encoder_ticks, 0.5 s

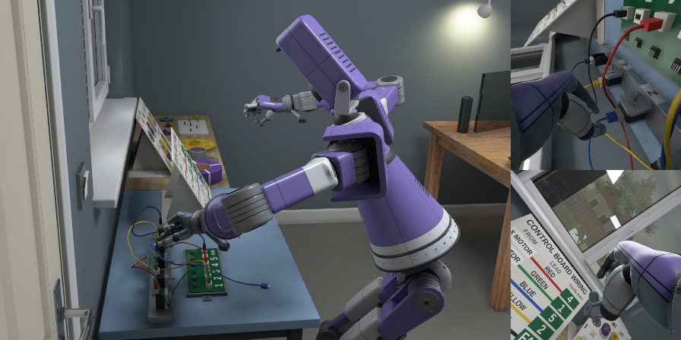R joints 90 115 -69 123 20 3 54, 467 -424 335, 71 -7 -70, 65 44 62, 14, tips 17 27 106, 17 67 108, 7 43 74, -10 40 66. L joints 107 54 -113 116 -13 -44 32, 580 167 110, 81 32 -50, -37 93 0, 10, tips 14 -29 125, 15 -64 126, 6 -44 75, -10 -40 66. Torso joints 402. Base. Camera 0 1576 843, 20 -92 -32, -97 -22 3
3068,3360,1257,3449,2278,2081,2668,14,17,27,106,17,67,108,7,43,74,-10,40,66,3269,2667,763,3365,1898,1550,2408,10,14,-29,125,15,-64,126,6,-44,75,-10,-40,66,402,0,0,2048

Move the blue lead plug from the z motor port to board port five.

3069,3360,1257,3449,2278,2081,2668,14,17,26,107,17,68,107,7,43,74,-10,41,66,3228,2653,776,3321,1856,1569,2433,10,14,-29,125,15,-64,126,6,-43,74,-10,-40,66,402,0,0,2048
